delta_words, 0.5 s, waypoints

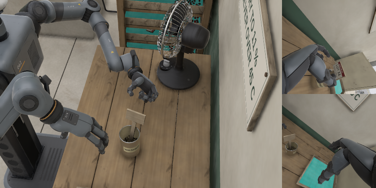R -167 828 510, 0 100 0, 99 0 -13, 96, tips 17 -13 122, 29 106 124, 6 107 125, -18 107 121. L -7 1065 840, -27 -12 -96, -92 -25 29, 41, tips 17 -7 117, 27 -85 118, 6 -43 74, -13 -40 66. Camera 1242, 0 78 63, 100 1 0

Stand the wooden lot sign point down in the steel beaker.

done
